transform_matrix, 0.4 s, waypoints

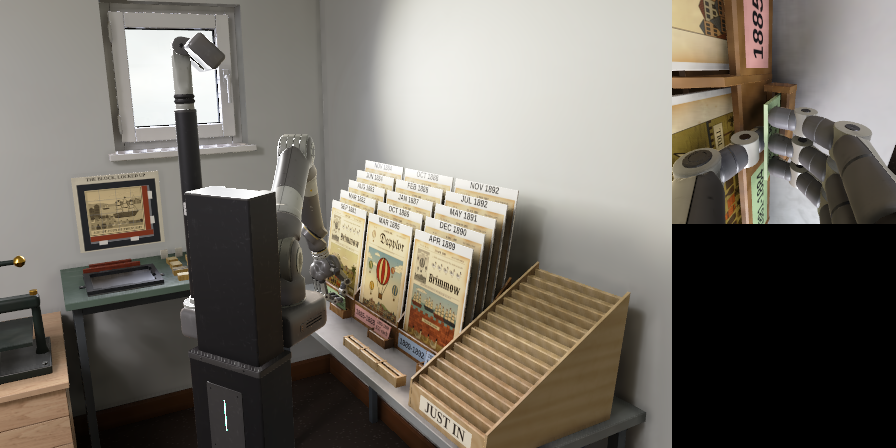R 629 187 61, 23 -16 -96, -82 50 -28, 0, tips 0 -27 175, 30 -7 164, 0 -7 165, -30 -7 165. Base. Camera -1078 -909 820, 82 52 -23, 53 -85 -3
matrix: -0.527 -0.819 0.227 0.629 -0.850 0.503 -0.158 0.187 0.015 -0.276 -0.961 0.061; gripper: 0.000; thumb: 0.000 -0.027 0.175; index: 0.030 -0.007 0.164; middle: 0.000 -0.007 0.165; ring: -0.030 -0.007 0.165
base: 0.000 0.000 0.000

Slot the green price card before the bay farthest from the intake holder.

matrix: -0.527 -0.821 0.221 0.628 -0.850 0.504 -0.154 0.187 0.015 -0.269 -0.963 0.057; thumb: 0.000 0.001 0.164; index: 0.030 -0.020 0.155; middle: 0.000 -0.020 0.156; ring: -0.030 -0.020 0.156
